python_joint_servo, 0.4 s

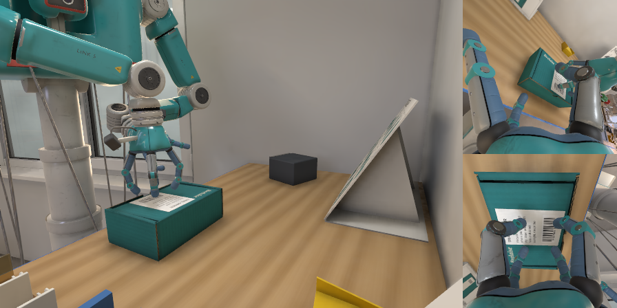R joints 63 -1 -85 65 62 -72 -69, 371 68 880, 3 1 -100, -87 50 -2, 60, tips 0 -37 123, 36 0 124, 0 37 124, -38 0 124. L joints 6 32 -89 116 -59 -96 -81, 247 166 916, 90 14 -42, 41 7 91, 66, tips 0 40 124, 96 0 109, 0 -39 123, -96 0 108. Torso joints 623. Base. Camera 878 -203 1057, -70 68 -20, 70 71 -2
right.servo_j([1.092, -0.013, -1.492, 1.126, 1.076, -1.257, -1.201])
right.gripper.move(0.060)
right.move_thumb(0.000, -0.037, 0.123)
right.move_index(0.036, 0.000, 0.124)
right.move_middle(0.000, 0.037, 0.124)
right.move_ring(-0.038, 0.000, 0.124)
left.servo_j([0.099, 0.552, -1.554, 2.027, -1.021, -1.674, -1.415])
left.gripper.move(0.066)
left.move_thumb(0.000, 0.040, 0.124)
left.move_index(0.096, 0.000, 0.109)
left.move_middle(0.000, -0.039, 0.123)
left.move_ring(-0.096, 0.000, 0.108)
torso.move(0.623)
base.move(0.000, 0.000, 0.000)

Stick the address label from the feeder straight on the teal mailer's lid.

right.servo_j([1.111, 0.223, -1.415, 1.419, 1.131, -1.300, -1.191])
right.gripper.move(0.080)
right.move_thumb(0.000, -0.049, 0.123)
right.move_index(0.050, 0.000, 0.124)
right.move_middle(0.000, 0.049, 0.124)
right.move_ring(-0.050, 0.000, 0.124)
left.servo_j([0.099, 0.552, -1.554, 2.026, -1.022, -1.673, -1.414])
left.move_index(0.097, 0.000, 0.108)
left.move_middle(0.000, -0.040, 0.123)
left.move_ring(-0.096, 0.000, 0.109)
